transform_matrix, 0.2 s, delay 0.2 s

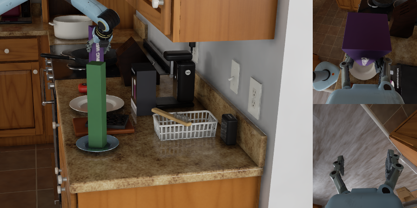R 515 -241 862, 0 0 -100, 0 100 0, 104. L 277 679 1170, -62 45 -65, 59 81 -1, 48. Camera 1584 -949 1676, -50 80 -34, 85 53 2
right matrix: -1.000 0.000 -0.001 0.515 0.000 1.000 -0.001 -0.241 0.001 -0.001 -1.000 0.862; gripper: 0.104
left matrix: -0.514 0.592 -0.620 0.277 0.390 0.806 0.446 0.679 0.764 -0.012 -0.645 1.170; gripper: 0.048

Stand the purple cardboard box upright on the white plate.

right matrix: -1.000 0.000 0.000 0.516 0.000 1.000 0.000 -0.241 0.000 0.000 -1.000 0.862
left matrix: -0.514 0.592 -0.620 0.278 0.380 0.806 0.454 0.677 0.769 -0.003 -0.639 1.149; gripper: 0.039
